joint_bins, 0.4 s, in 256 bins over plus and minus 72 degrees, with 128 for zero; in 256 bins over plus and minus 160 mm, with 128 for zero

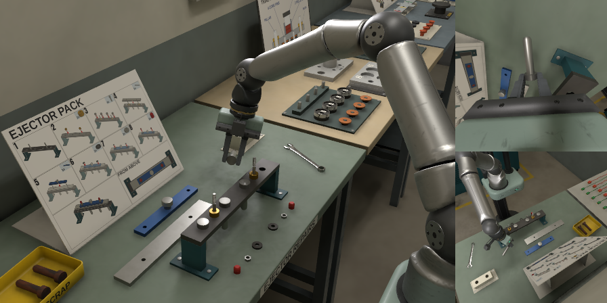R joints 42 44 30 85 -8 55 51, 605 -180 87, 9 22 -97, -91 -38 -17, 25. Torso joints 516. Camera 10 841 795, 44 -74 -50, -86 -52 1

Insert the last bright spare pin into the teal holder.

141 130 137 126 148 135 125 0 128
